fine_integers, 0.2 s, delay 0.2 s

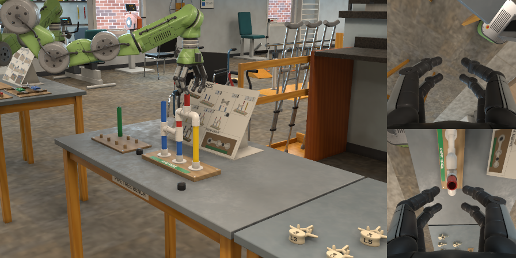R 563 -490 1162, 0 0 -100, 100 -3 0, 40, tips 18 -28 147, 18 28 146, -18 27 146, -18 -27 146. L 507 460 1186, 0 0 -100, -88 -47 0, 33, tips 18 25 146, 18 -25 147, -18 -24 147, -18 24 147. Base. Camera -532 -1754 1467, 64 73 -26, 75 -66 0
56277,-48955,116215,22525,21884,9,3998,1828,-2810,14676,1842,2788,14644,-1842,2688,14608,-1842,-2736,14589,50730,45971,118634,26905,-16211,50,3335,1804,2467,14612,1842,-2468,14659,-1842,-2436,14675,-1842,2418,14668,0,0,0

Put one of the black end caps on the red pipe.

51746,-53220,116501,22544,21892,-2,4001,1829,-2792,14621,1842,2790,14642,-1842,2723,14602,-1842,-2736,14689,50721,45982,118635,26912,-16214,48,3322,1804,2494,14611,1842,-2456,14656,-1842,-2446,14670,-1842,2427,14663,3,7,1
